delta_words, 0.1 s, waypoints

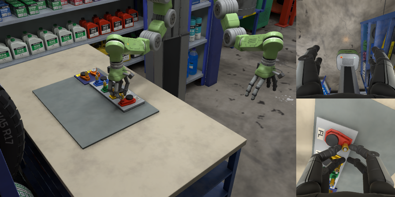R -148 747 1162, 0 100 0, -52 1 -85, 17, tips 18 -17 146, 18 16 146, -18 10 144, -18 -8 143. L 533 749 1176, 0 100 0, -86 0 -51, 126, tips 18 74 147, 18 -74 147, -18 -74 147, -18 74 147. Base. Camera 826, -1 55 83, 100 1 0

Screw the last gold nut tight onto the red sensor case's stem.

R left 2 near 13 ccw 44 open 8t500496500i500504500m500508502r500489503 L right 1 tipaway 0 B500500500
